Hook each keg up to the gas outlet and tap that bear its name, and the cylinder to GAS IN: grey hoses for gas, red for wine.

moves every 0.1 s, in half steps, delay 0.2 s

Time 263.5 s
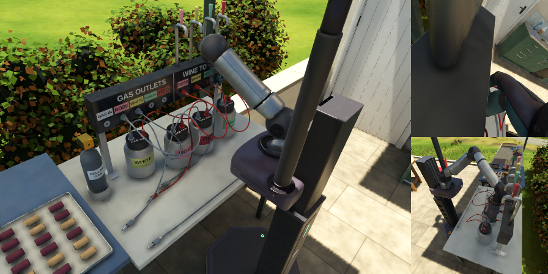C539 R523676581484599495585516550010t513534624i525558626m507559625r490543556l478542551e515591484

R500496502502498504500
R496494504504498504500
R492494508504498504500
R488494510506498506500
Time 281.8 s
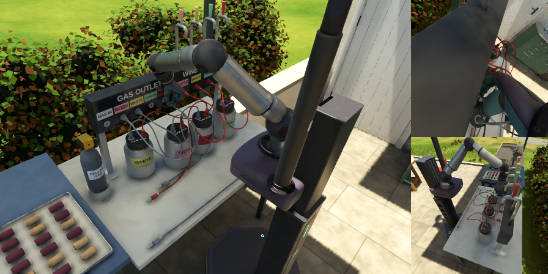C539 R470675527481598490576521561010t515535623i524562625m506559625r490543556l478542551e510584448

R502498502
R500496504
R496496508
R494496510
R490498514
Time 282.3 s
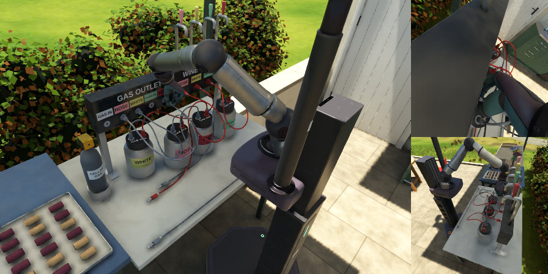C539 R470675527481598490576521561010t515535623i524562625m506559625r490543556l478542551e510584448

R488498516500502500500
R484498518500504500500
R482498520
R482498518500504502500
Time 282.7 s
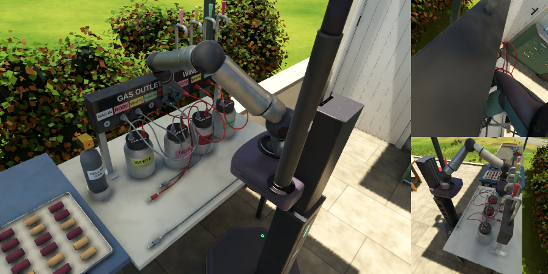C539 R468675529482598490577521561010t514535623i524562625m506559625r490543556l478542551e509585450

R482496518502504504500
R480496520
R478498520
R482498518
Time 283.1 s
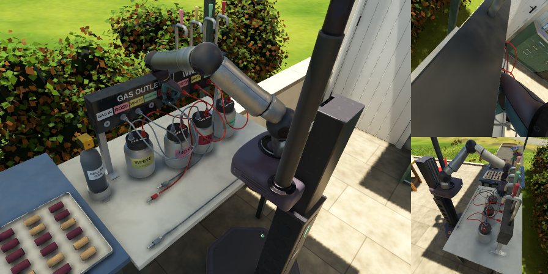C539 R467675531482598490578521558010t512536623i523562625m506560625r490543556l478542551e507588452

hold
hold
hold
R502498500
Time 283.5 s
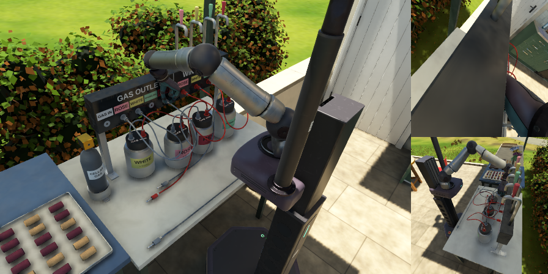C539 R465675532481598490579521558010t512536623i523562625m506560625r490543556l478542551e507589454

R510498492
R510498492
hold
hold
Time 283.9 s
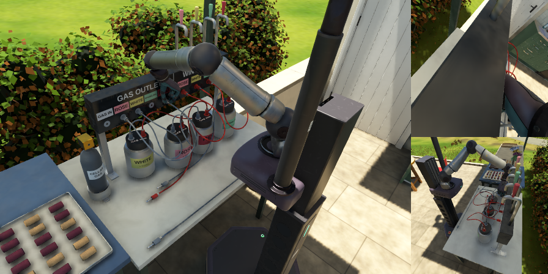C539 R466675532480598491578521559010t514536623i524562625m506560625r490543556l478542551e507588453

hold
Rm499487494
R504498498t503517494i498491497m499492496r500499502l500499501
Rt501503499i499498499m500500499r500499504l501498505
Rt501493501i500503500m500505500r500496507l500499506
